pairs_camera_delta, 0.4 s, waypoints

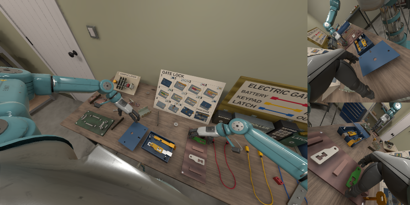R 264 214 595, 0 67 74, -93 -28 25, 89, tips 15 -5 124, 21 99 126, 4 99 125. L -154 93 626, 0 67 75, -93 -28 25, 96, tips 16 13 123, 22 -106 124, 4 -107 126. Base. Camera 620, 0 -67 -75

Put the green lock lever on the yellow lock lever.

R: position x=+0 y=+4 z=+5 rotation rx=+0.1 ry=+0.0 rz=+0.0 grip=+1 thumb thumb_x=+0 thumb_y=+0 thumb_z=+0 index index_x=+0 index_y=-1 index_z=+0 middle middle_x=+0 middle_y=+0 middle_z=+0 | L: position x=+0 y=+0 z=+0 thumb thumb_x=+0 thumb_y=+0 thumb_z=+0 index index_x=+0 index_y=+0 index_z=+0 middle middle_x=+0 middle_y=+0 middle_z=+0 | base forward=+0 left=+0 turn_left=+0.0
